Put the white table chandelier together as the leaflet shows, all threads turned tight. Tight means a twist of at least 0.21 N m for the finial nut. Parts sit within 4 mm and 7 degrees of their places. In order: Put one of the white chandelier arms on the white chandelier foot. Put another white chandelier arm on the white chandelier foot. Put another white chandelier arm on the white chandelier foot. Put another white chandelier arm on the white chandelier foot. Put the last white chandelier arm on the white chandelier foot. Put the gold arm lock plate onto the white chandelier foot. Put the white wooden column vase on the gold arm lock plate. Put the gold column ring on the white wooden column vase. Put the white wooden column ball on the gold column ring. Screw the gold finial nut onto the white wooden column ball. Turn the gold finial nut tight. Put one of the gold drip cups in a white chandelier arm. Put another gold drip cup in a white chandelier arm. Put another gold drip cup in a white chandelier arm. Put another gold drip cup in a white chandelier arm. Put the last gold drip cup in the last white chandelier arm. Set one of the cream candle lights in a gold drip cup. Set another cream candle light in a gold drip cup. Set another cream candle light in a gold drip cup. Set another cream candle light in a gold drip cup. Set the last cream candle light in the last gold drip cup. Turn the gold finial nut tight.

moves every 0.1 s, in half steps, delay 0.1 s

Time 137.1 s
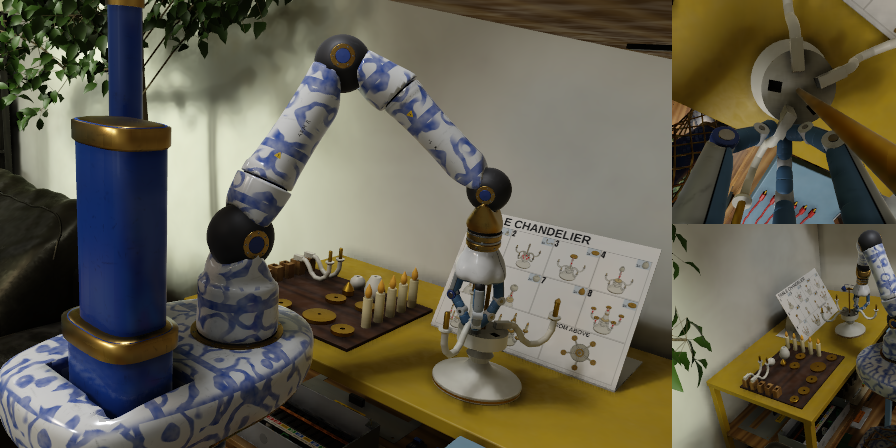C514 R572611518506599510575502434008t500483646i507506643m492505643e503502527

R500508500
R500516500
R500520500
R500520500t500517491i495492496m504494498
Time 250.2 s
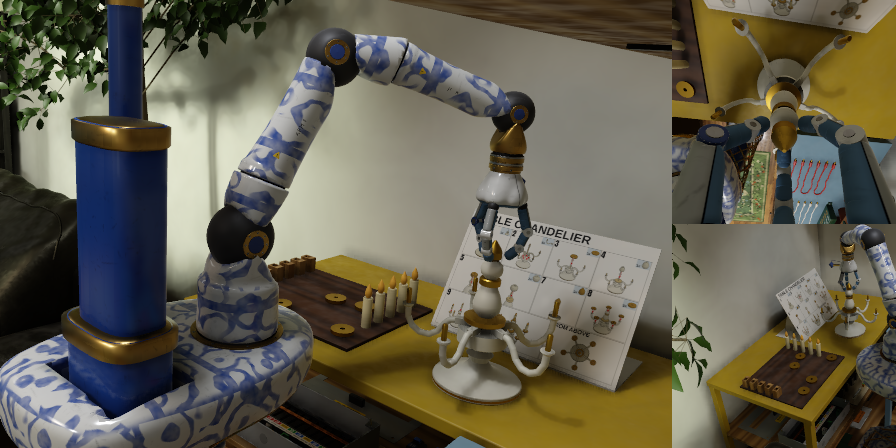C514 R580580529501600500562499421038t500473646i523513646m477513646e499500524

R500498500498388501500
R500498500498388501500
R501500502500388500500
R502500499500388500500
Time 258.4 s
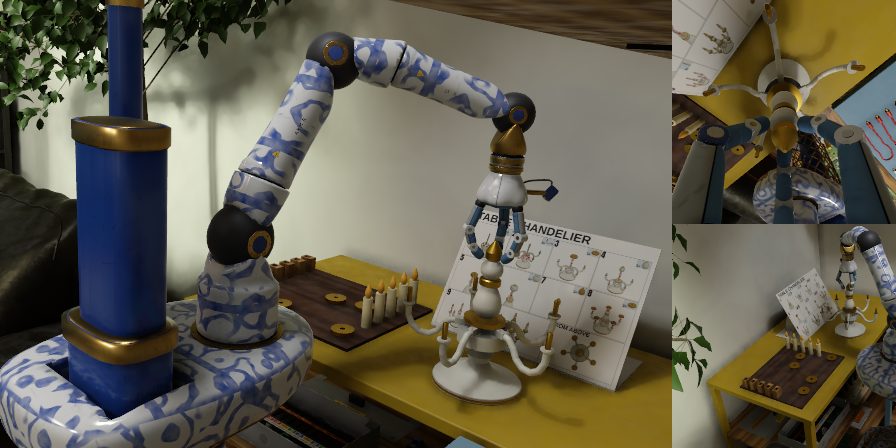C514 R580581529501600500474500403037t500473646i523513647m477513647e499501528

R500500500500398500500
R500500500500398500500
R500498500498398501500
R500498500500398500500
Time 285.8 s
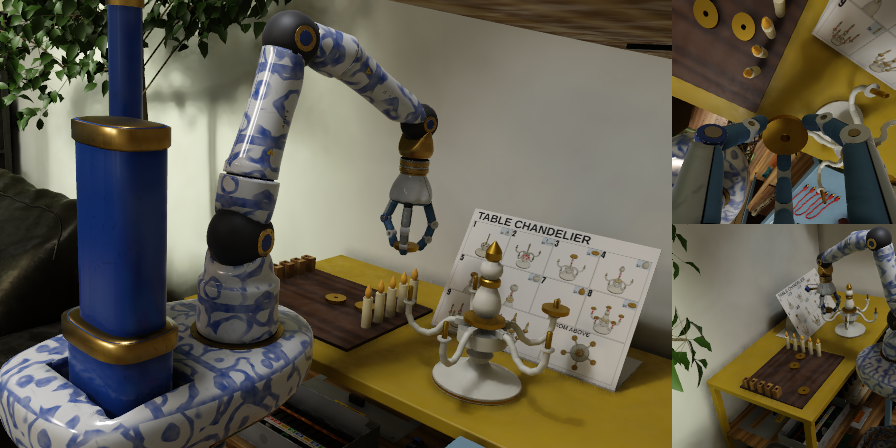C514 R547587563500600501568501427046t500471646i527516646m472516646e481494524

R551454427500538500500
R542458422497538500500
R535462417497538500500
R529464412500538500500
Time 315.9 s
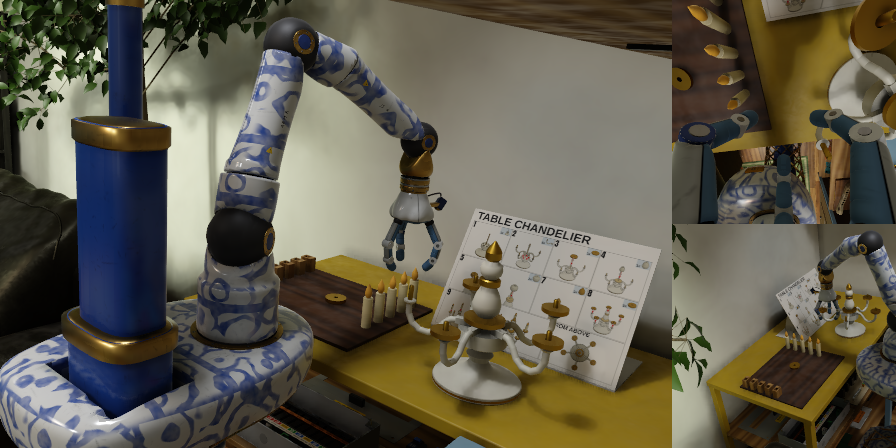C514 R542600571501600500525500403067t500459646i536520646m464521646e480497536

R455520596501468502500
R451522595503468500500
R445522591502468499500
R441520589502466499500
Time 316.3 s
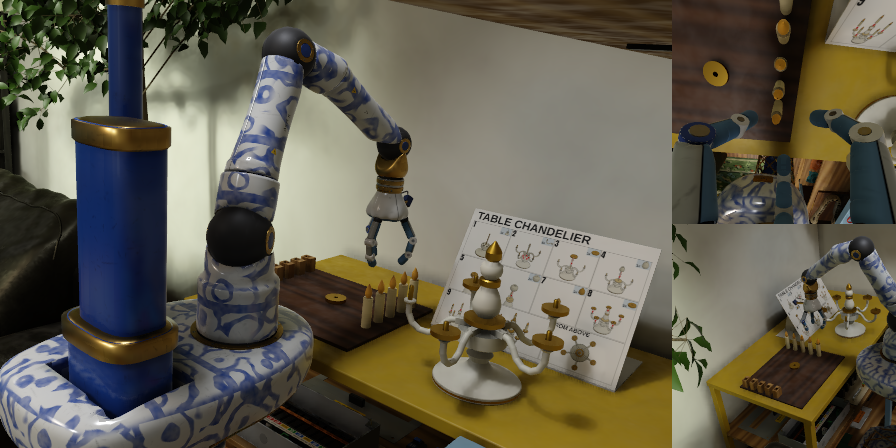C514 R531605592500600500548500412067t500459646i536520646m464521646e478501545

R439522589501466502500
R438524585501468502500
R441538579503468500500
R446556570503466500500
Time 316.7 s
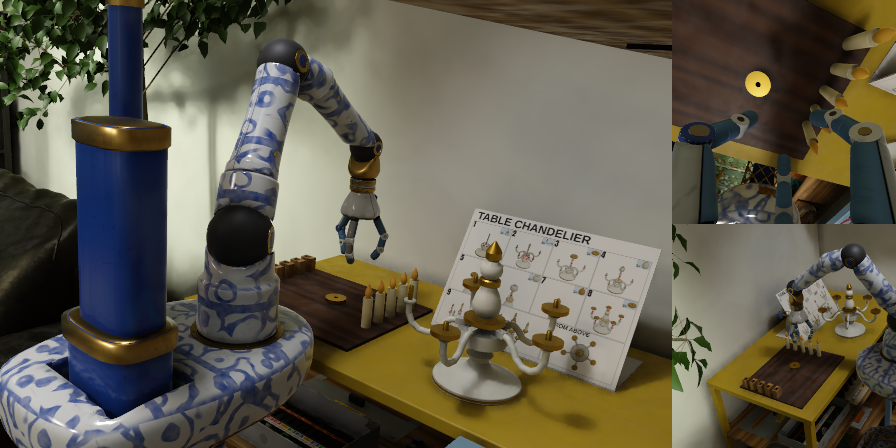C514 R518612610500600500568500427067t500459646i536520646m464521646e475506554

R461576553502466499500
R475588533500470500500
R489576515501480502500
R497552503503488500500
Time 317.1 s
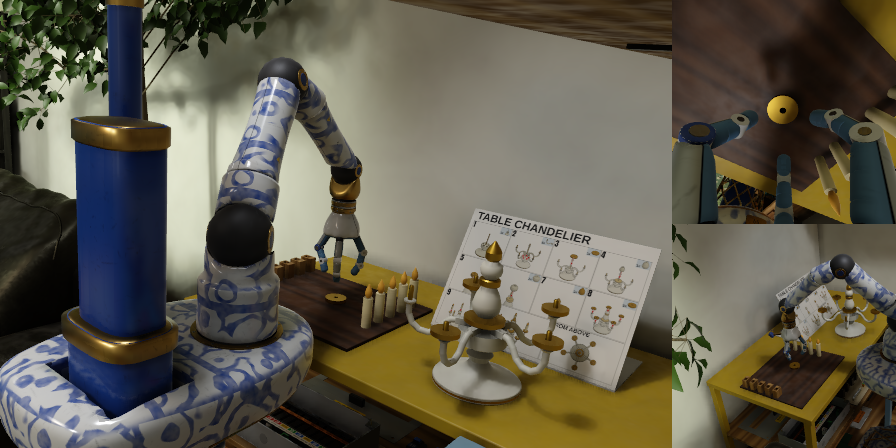C514 R511630618500600500583500444067t500459646i536520646m464521646e476515565

R500526497
hold
hold
hold
R500508500
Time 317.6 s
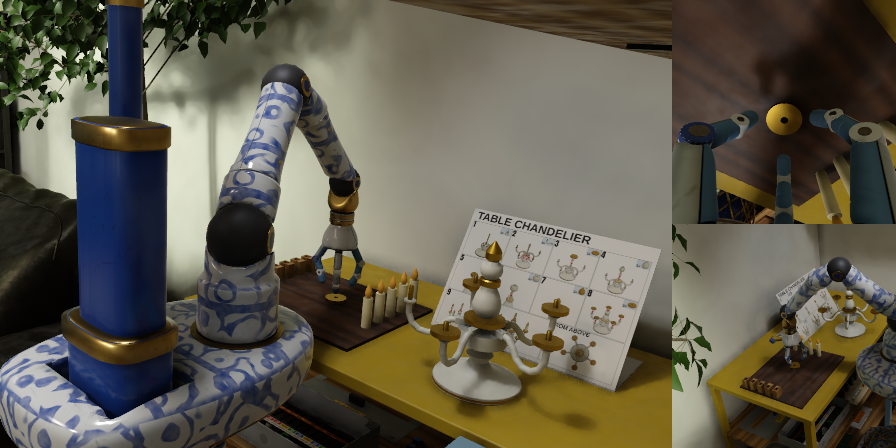C514 R511632618500600500583500445067t500459646i536520646m464521646e477516566

R501520502
R503532500
R502540499
R500534500
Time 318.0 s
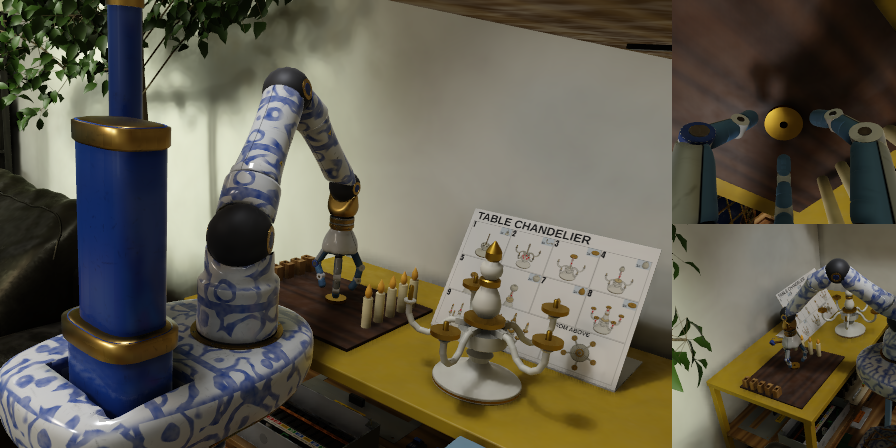C514 R511638618500600500583500445067t500459646i536520646m464521646e478519568

R500524500
R500512500
R499504498
hold
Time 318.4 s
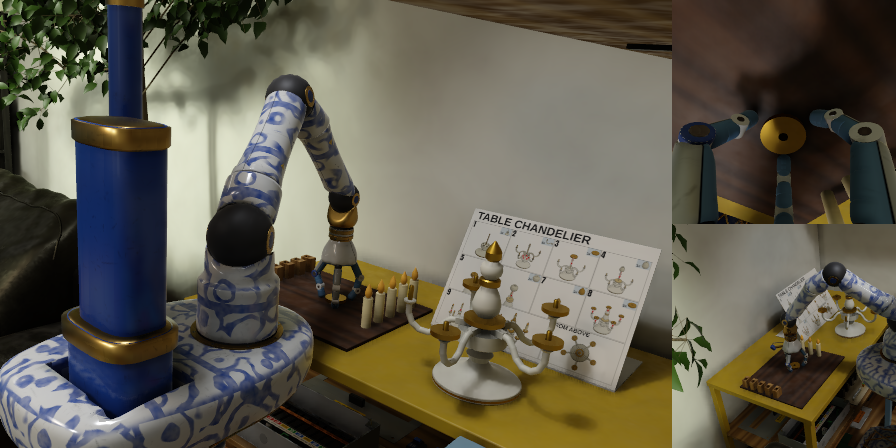C514 R511642618500600500583500445067t500459646i536520646m464521646e479521570

Rt500502500i498499500m502499500
Rt500504500i496498500m504498500
hold
Rt500504500i496498500m504498500
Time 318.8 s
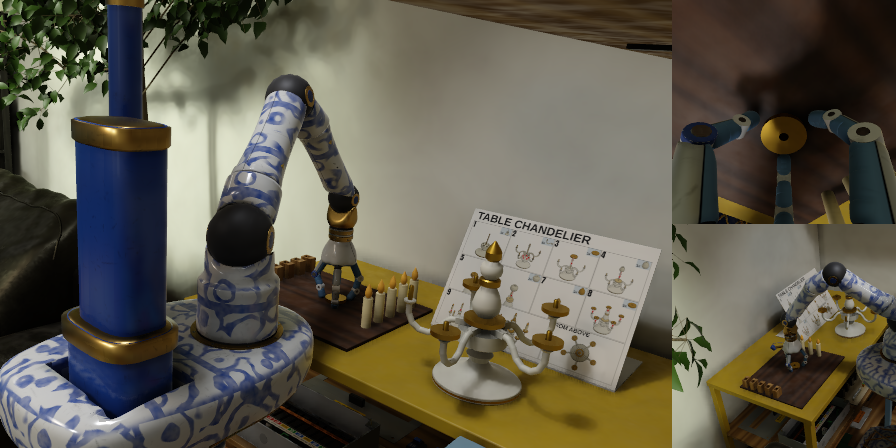C514 R511642618500600501583500445061t500462646i533519646m467519646e479521570

Rt500504500i496498500m504498500
Rt500504500i496498500m504498500
Rt500504500i496498500m504498500
Rt500504500i497498500m504498500
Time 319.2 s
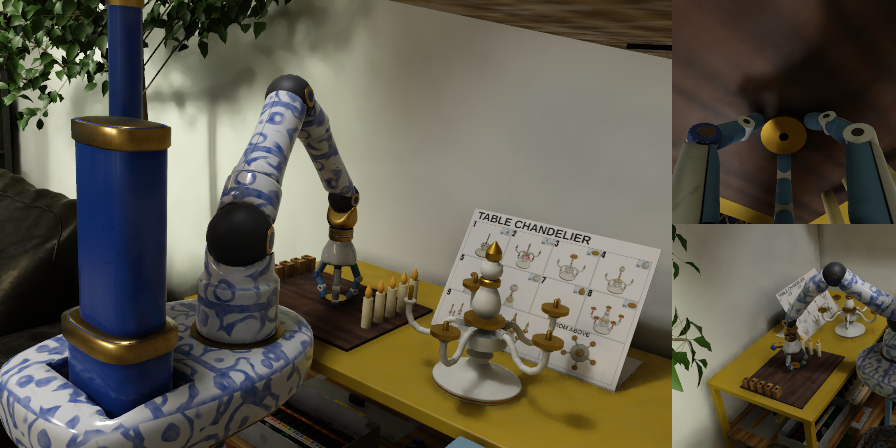C514 R511642618500600501583500445051t500467646i529517646m471517646e479521570

Rt500504500i496498500m504498500
Rt500501500i498499500m502499500
Rt500505499i493496498m507495498
Rt500509497i488493495m513492495
R500498500t500510497i486492495m514492495
R500482500i487493495
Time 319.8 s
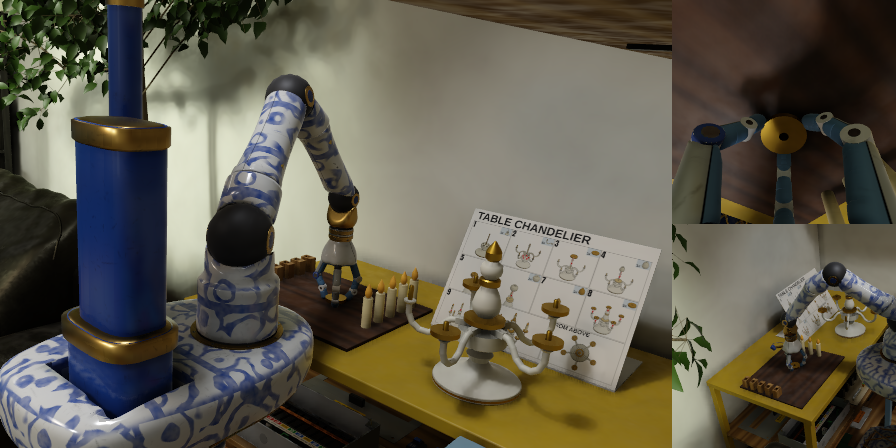C514 R511642618500600500583500445047t500469646i527515646m473516646e479521570

R502462499500504500500t500510497
R504434492500512500500
R506414482500520500500
R511408466500526500500
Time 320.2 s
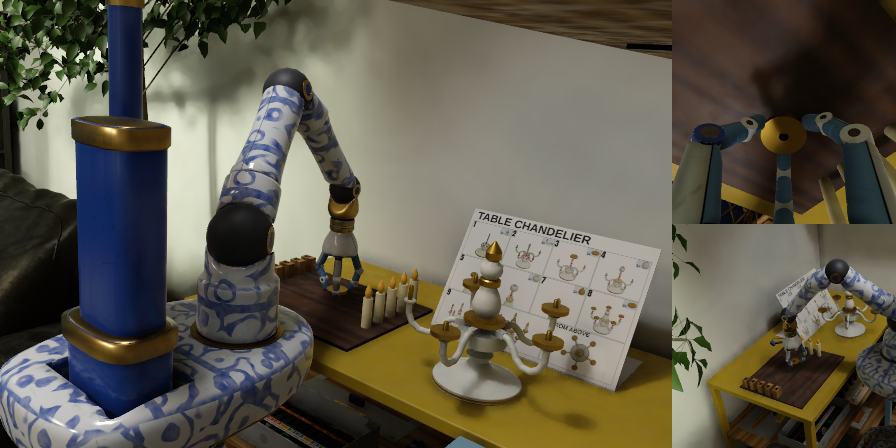C514 R512629616500600501579500438047t500469646i527515646m473516646e476514563

R517414448498530501500
R524430431498532501500
R528444418498532501500
R532458409497532500500
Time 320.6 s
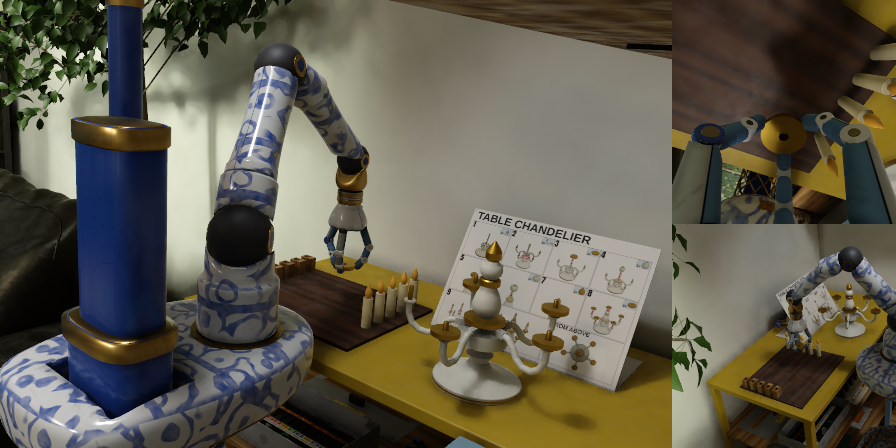C514 R516614605500600501564501424047t500469646i527515646m473516646e474503550

R531466405497532500500
R532470404498532501500
R532470404500532500500
R532472404497532500500
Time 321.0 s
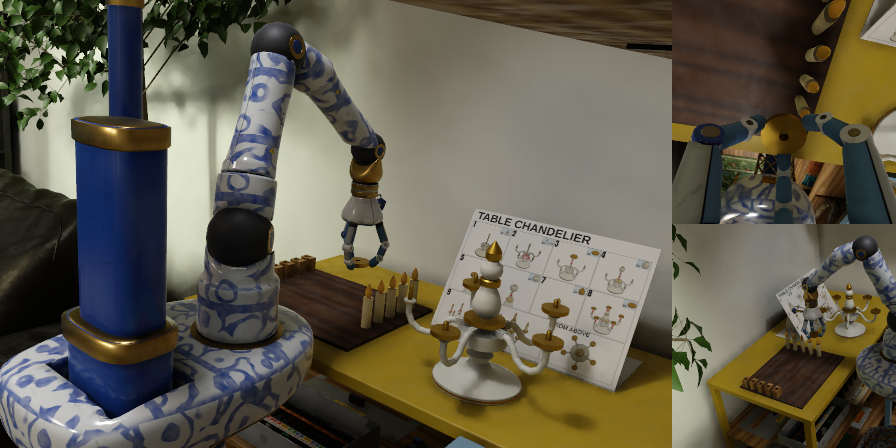C514 R523606585500600501544501410047t500469646i527515646m473516646e475496535

R532472404497532500500
R535470404497532500500
R534470402497532500500
R534470402498532501500
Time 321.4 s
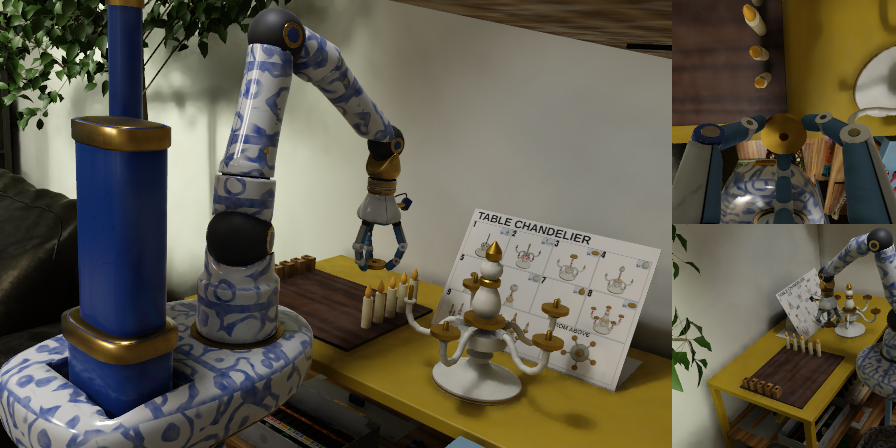C514 R530600564500600501522501402047t500469646i527515646m473516646e475492521

R534472405500532500500
R530478416497528500500
R525488430497524500500
R517506455497516500500
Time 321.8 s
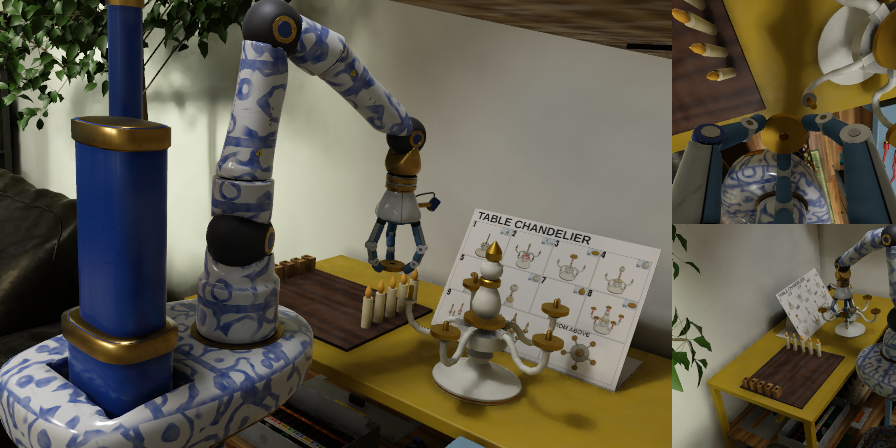C514 R537595545500600501500501400047t500469646i527515646m473516646e474491511

R508522478
R503518495
R502506499
hold
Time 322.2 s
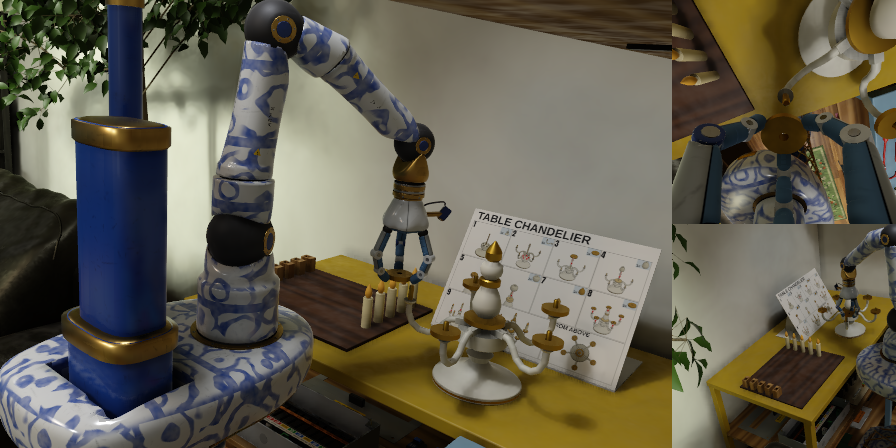C514 R539598540500600500495500400047t500469646i527515646m473516646e475491513

hold
R511500504
R520502509
R529506513499502498500
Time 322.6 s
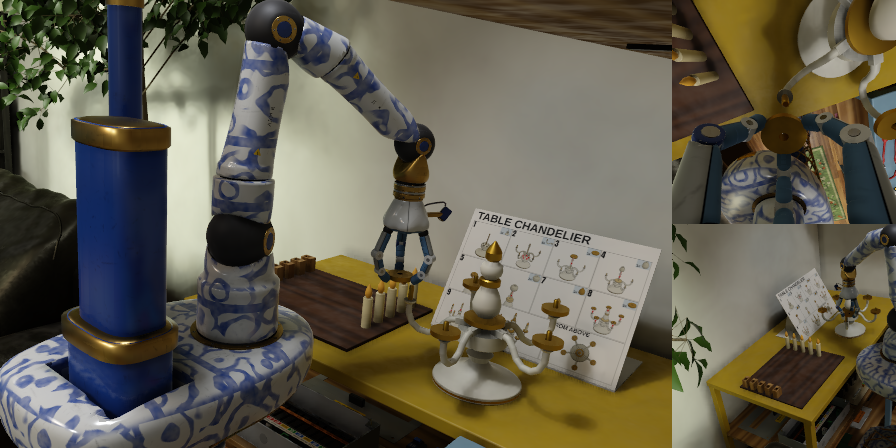C514 R541598541500600500495500400047t500469646i527515646m473516646e476492516

R531508513
R522512508
R511516504
R503514500
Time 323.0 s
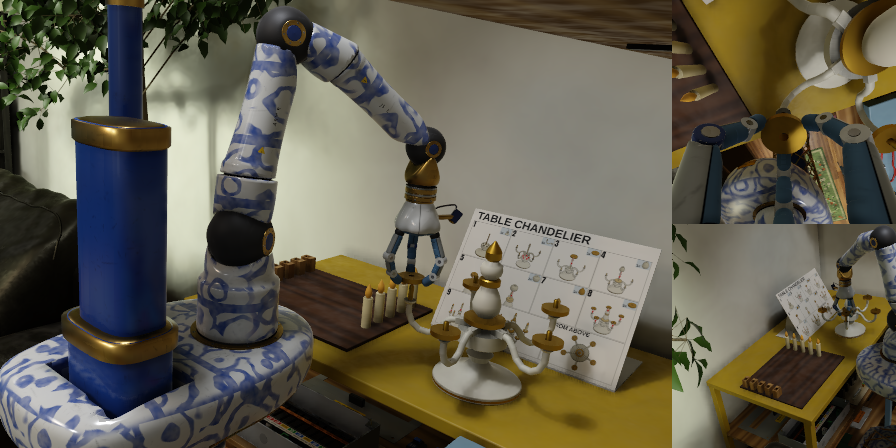C514 R546600543501600499494500400047t500469646i527515646m473516646e480494524

R500512500
hold
hold
hold
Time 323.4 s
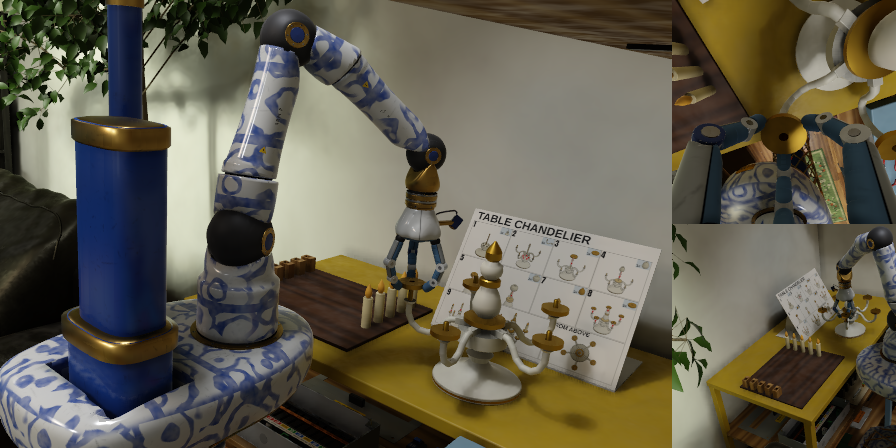C514 R546602543501600500494500400046t500469646i527515646m473515646e480494525

hold
hold
R500510500t500510496i488493496m514494495
R500522500
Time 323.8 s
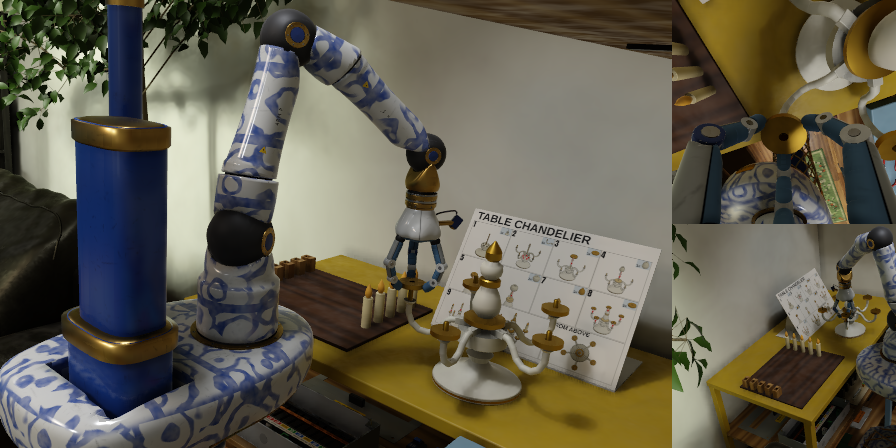C514 R546603543501600500494500400046t500469646i527515646m473516646e480494525

R500528500
R500526500t500507498i491495497m510495497
Rt500502499i497498499m503498499
R500504500t500499500i500501500m499500500
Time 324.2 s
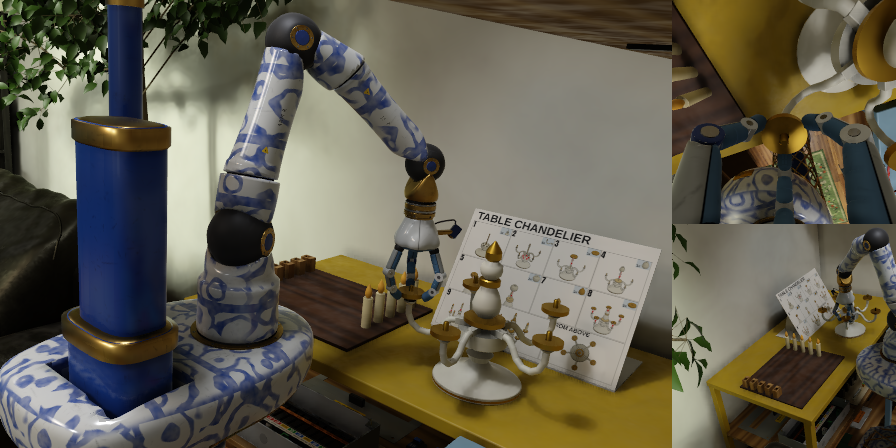C514 R546608543501600499494499400047t500469646i527515646m473516646e482495529

Rt500499500i501501500
Rt500498500i501501500m499501500
Rt500498500i502501500m498501500
Rt500494500i505503500m495503500
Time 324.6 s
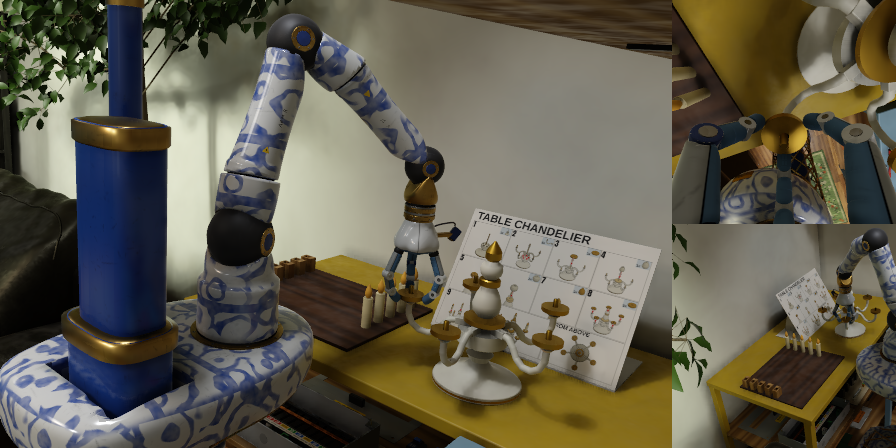C514 R546608543501600500494500400051t500467646i529517646m471517646e482495529

Rm495503500
Rm496502500
Rt500498501i502501500
R500496500
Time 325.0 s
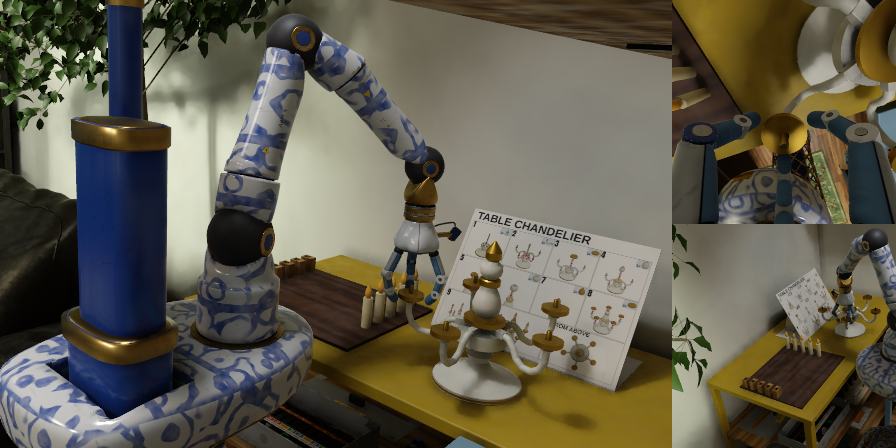C514 R546608543501600500494500400062t500461646i534519646m466520647e482495529

R500484500
R500468500t500503500i498499500m502498500
R498454501500498500500t500509500i493496500m507496500
R498450507t500512500i490494500m510494500
